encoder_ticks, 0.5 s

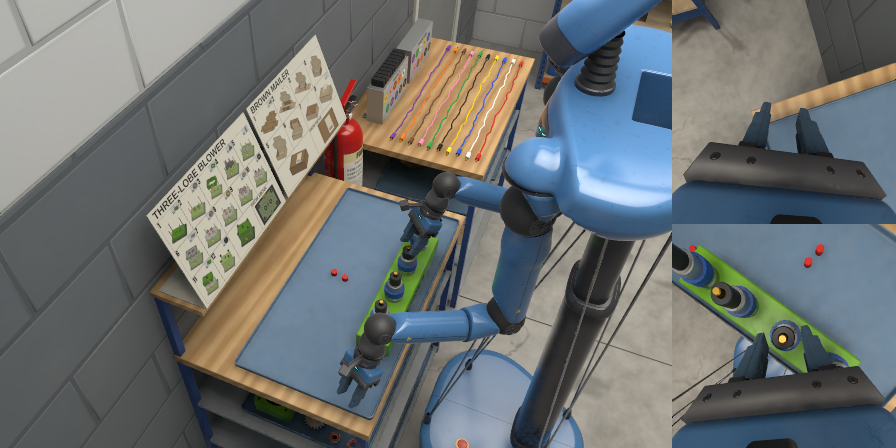R joints -28 -12 124 7 -88 164, 385 -19 176, 30 30 -90, 71 -70 0, 47. L joints 37 -8 112 -10 -82 -155, 364 478 126, 20 37 -91, 88 -47 0, 37. Torso joints 809. Base. Camera 41 1214 1557, 30 -63 -71, -91 -41 -2
1724,1916,3462,2128,1042,3917,47,2466,1952,3327,1931,1120,279,37,809,0,0,2048

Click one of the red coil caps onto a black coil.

1894,1958,3517,2155,936,3883,47,2293,1980,3283,1950,1105,262,37,809,0,0,2048
